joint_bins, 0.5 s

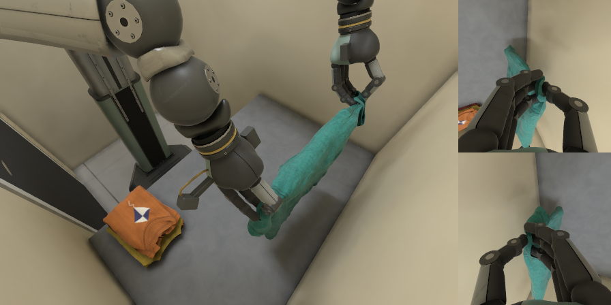R joints 103 13 -107 50 -61 7 -48, 812 -118 418, 46 12 -88, -89 4 -46, 1, tips 0 -19 142, 23 -7 143, 0 0 146, -23 -7 143. L joints 98 25 -92 47 -67 1 -67, 817 243 425, 47 -13 -87, 88 3 47, 2, tips 0 18 143, 23 4 144, 0 -1 147, -23 6 144. Torso joints 906. Base. Camera 877 -256 785, -40 41 -82, 74 68 -2

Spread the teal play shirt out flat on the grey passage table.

115 129 124 118 146 124 120 0 128 128 128 128 128 128 128 128 128 128 128 128 116 121 125 114 148 128 121 0 128 128 128 128 128 128 128 128 128 128 128 128 128 128 128 128
